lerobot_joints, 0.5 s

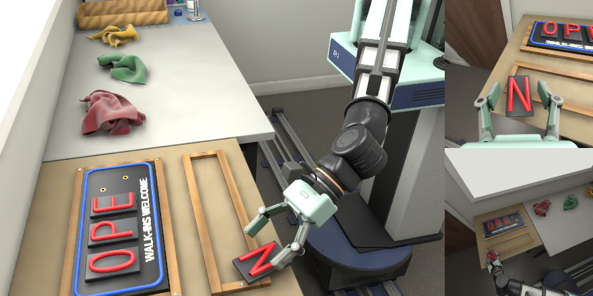R joints -56 80 66 72 130 43 66, 557 543 857, 79 24 -57, 29 -96 -1, 70. Torso joints 604. Camera 718 991 1398, -16 -80 -58, -98 21 -1
{"j1.pos": -56.1, "j2.pos": 79.6, "j3.pos": 65.7, "j4.pos": 71.6, "j5.pos": 130.4, "j6.pos": 42.8, "j7.pos": 65.7, "grip.pos": 73, "t1.pos": 603.8}

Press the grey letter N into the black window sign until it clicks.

{"j1.pos": -56.1, "j2.pos": 77.2, "j3.pos": 69.0, "j4.pos": 74.9, "j5.pos": 128.3, "j6.pos": 41.3, "j7.pos": 68.5, "grip.pos": 73, "t1.pos": 603.9}
